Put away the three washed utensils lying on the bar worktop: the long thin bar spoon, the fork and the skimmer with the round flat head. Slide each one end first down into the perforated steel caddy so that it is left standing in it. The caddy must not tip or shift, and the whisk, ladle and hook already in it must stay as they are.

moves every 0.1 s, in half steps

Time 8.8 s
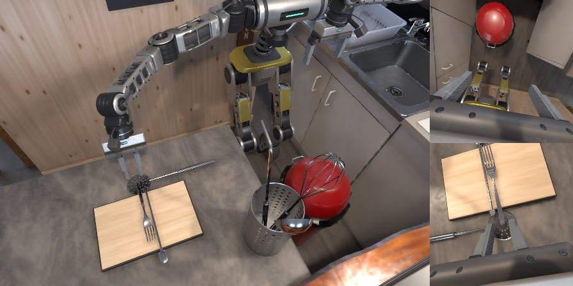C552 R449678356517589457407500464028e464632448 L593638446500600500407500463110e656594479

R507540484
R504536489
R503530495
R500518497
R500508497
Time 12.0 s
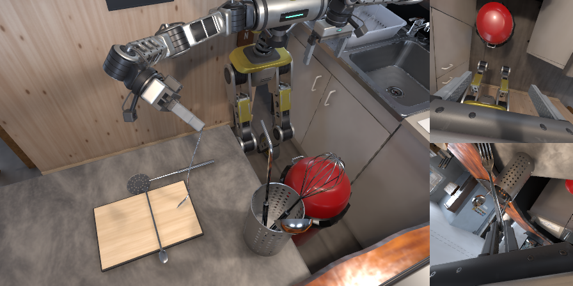C552 R499612349580537452509570570011e474620439 L593638446500600500407500463110e656594479

R546430459527528449500
R545436454527528449500
R544442453529528450500
R542450450530528449500
R540458448533526449500
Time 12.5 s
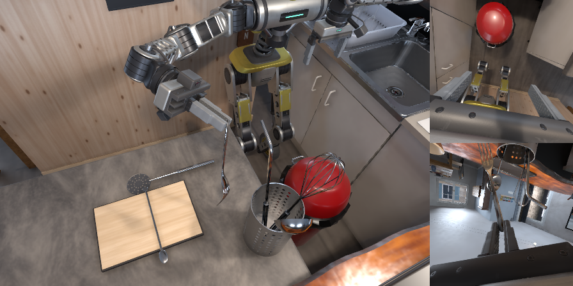C552 R511597336578514439554534577011e480619435 L593638446500600500407500463110e656594479

R540474448534524451500
R542486450534524451500
R536502459532520458500
R528510471527514467500
R514506486516508482500
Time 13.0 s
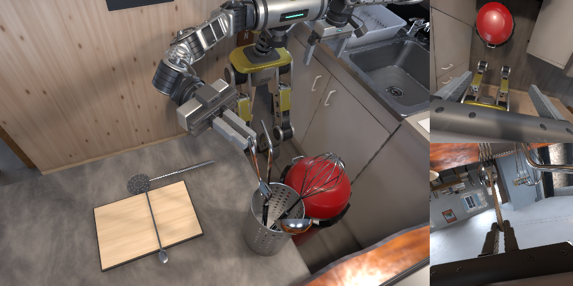C552 R520595326570504429571491569011e485620432 L593638446500600500407500463110e656594479

hold
R497500500
hold
hold
R505522496503502503500
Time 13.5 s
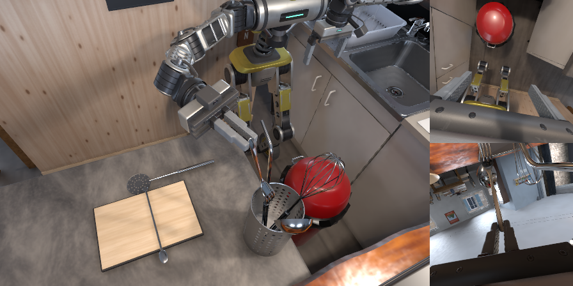C552 R521596325569504428572487568011e485620432 L593638446500600500407500463110e656594479

R509546492507502505500
R514572486509504508500
R516588482510504509500
R520594481512504511500
R520594481513504513500
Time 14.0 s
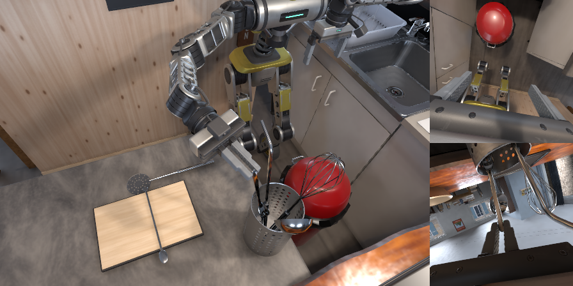C552 R525617321566517426575487564011e485626431 L593638446500600500407500463110e656594479

R520594481513506513500
R517592480513506513500
R517576483510504509500
R514558488508502509500
R509542492505502506500
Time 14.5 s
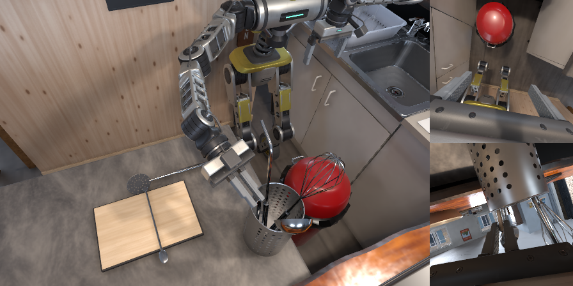C552 R529638316561530426579489560011e490630428 L593638446500600500407500463110e656594479

R505530493504502505500
R505516496
hold
hold
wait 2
R498498501500500500513
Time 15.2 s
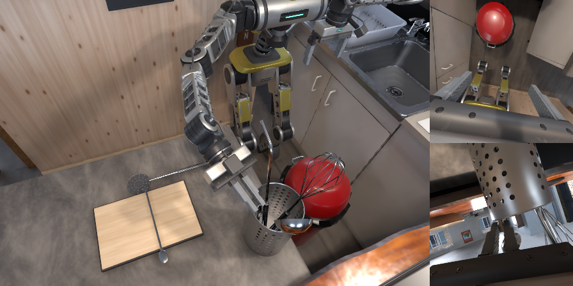C552 R530641316560532426580489560011e492631428 L593638446500600500407500463110e656594479

hold
R500500500
hold
hold
hold
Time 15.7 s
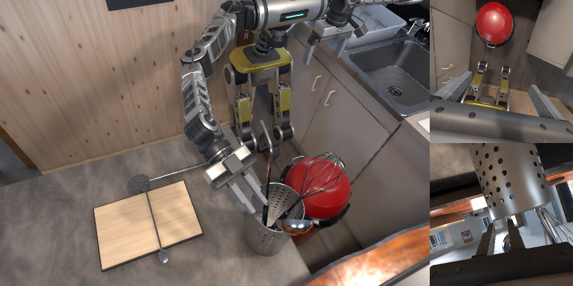C552 R530640316560532426580489560024e492631428 L593638446500600500407500463110e656594479

hold
R498498501
R487490513
R473478527
R453468547504502502500
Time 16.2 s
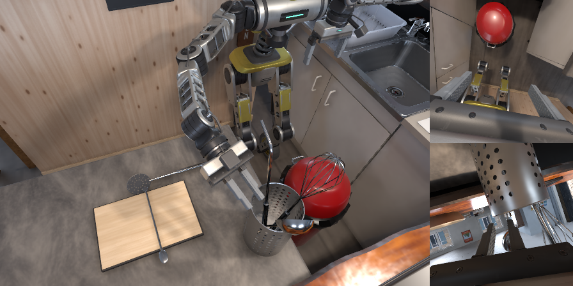C552 R527638319559532426580489559024e486631430 L593638446500600500407500463110e656594479

R437468562511504507500
R416490565517508512500
R399516560523510518503
R390540552527512519500
R391552547527512519500
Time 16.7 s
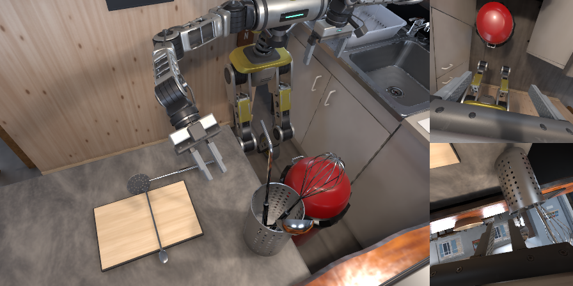C552 R504638335549550429585490551027e468627444 L593638446500600500407500463110e656594479

R391562541525512518500
R391566538525512518500
R392570535525512518500
R393570534524512519503
R396574532524512519500
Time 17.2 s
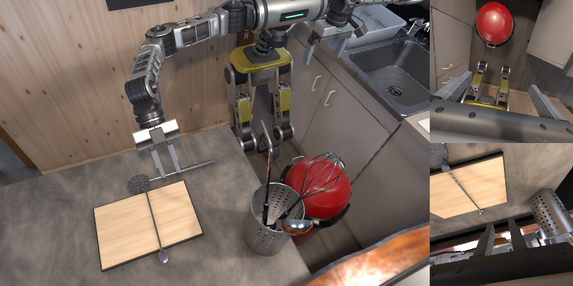C552 R475656345531572438592494539030e462628450 L593638446500600500407500463110e656594479

R401576528525512518500
R417572519524510516500
R439562511520510515500
R465536505510506509500
hold
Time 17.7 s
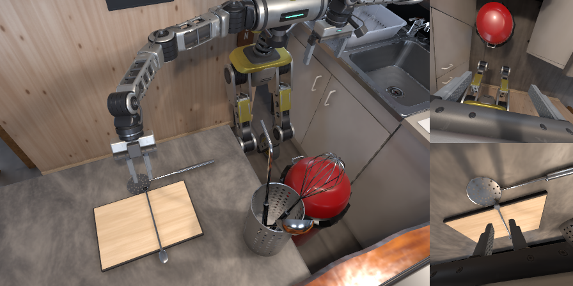C552 R456672350516586451595500530030e464629448 L593638446500600500407500463110e656594479

hold
hold
R502500499
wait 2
R502500499
hold
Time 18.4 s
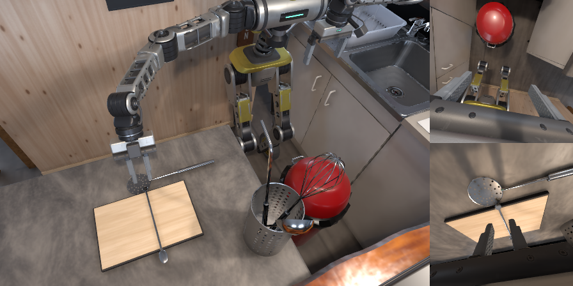C552 R456672350516586451595500530030e464629447 L593638446500600500407500463110e656594479

hold
hold
R502514490500500500494
R506528479
R508540478
R506544482
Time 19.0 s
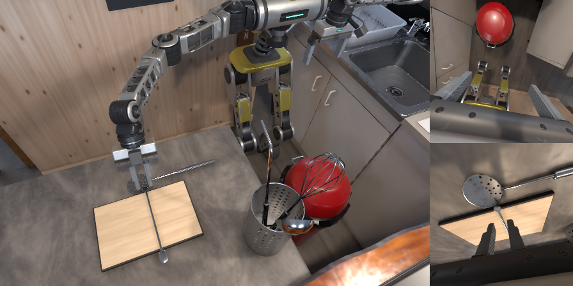C552 R457677347516586451595500530024e468631444 L593638446500600500407500463110e656594479

R503540487
R501530492
R502518496
R502508499
R500504500
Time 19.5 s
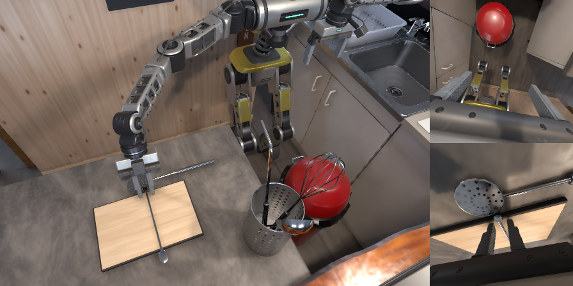C552 R458684345516586451595500530023e471634441 L593638446500600500407500463110e656594479

hold
hold
R500504500500500500476
hold
hold
hold
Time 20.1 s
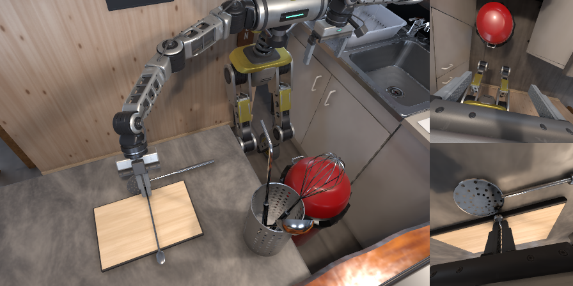C552 R458684345516585450595500530004e471634441 L593638446500600500407500463110e656594479

hold
hold
R498480501
R500454500501498504500
R509424498501490520500e495460504 Le499500498
R519406497499478537500
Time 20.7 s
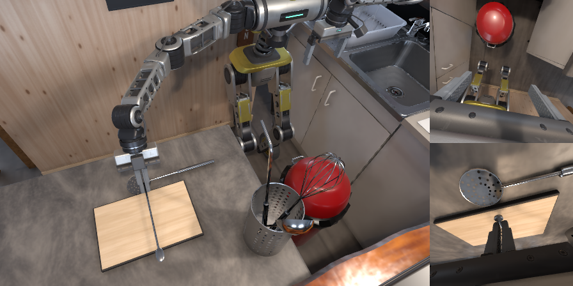C552 R458675345512587451594506534004e470629441 L593638446500600500407500463110e656594479

R527398495499474545500
R536400493500474547500
R546400490500474547500
R551400489500474544500
R554400489500474544500
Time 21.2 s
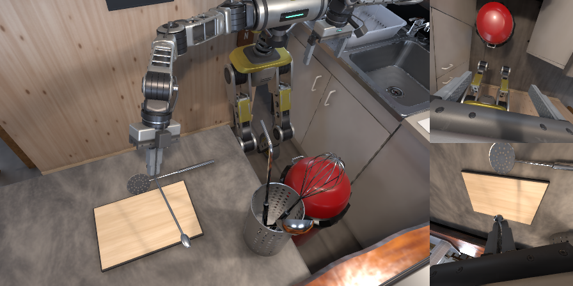C552 R469648343487587452573542555004e474618440 L593638446500600500407500463110e656595479

R556404490500474544500
R561404489499474543500
R564406489499474543500
R566408489502474543500
R569410489502474543500
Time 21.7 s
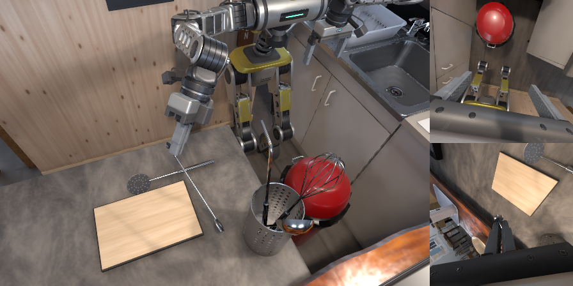C552 R485623340466577447535563569004e487606434 L593638446500600500407500463110e656595479

R573416491501474546500e563452492
R577420493501472546500
R583426493501470546500
R586436494503470547500
R588446497506470547500
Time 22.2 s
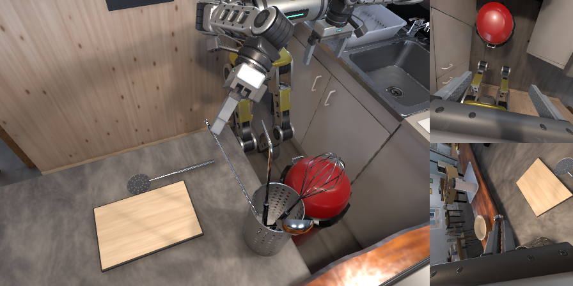C552 R504603338453563438492567574004e504596432 L593638446500600500407500463110e656595479

R591454500507470549500
R592462501507468549500
R591470503507468549500
R588478505510466549500
R587488508511466548500
